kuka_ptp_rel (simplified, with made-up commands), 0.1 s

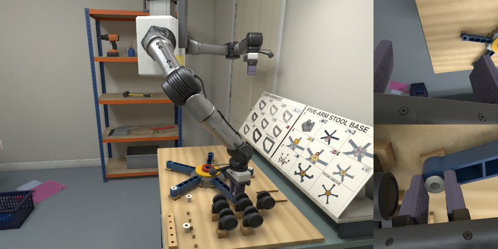R joints 52 56 -103 80 71 -44 5, 419 -432 893, 1 -1 -100, -50 87 -1, 22. L joints 84 36 -77 112 89 -100 75, 470 130 1311, 0 0 -100, 0 -100 0, 94. Torso joints 598. Base. Camera 383 -1243 1406, -19 94 -29, 98 20 1

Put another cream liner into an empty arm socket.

R: PTP_REL {A1 0.03, A2 0.03, A3 0.02, A4 0.00, A5 0.05, A6 -0.03, A7 -0.07}
R: GRIP(36.5)
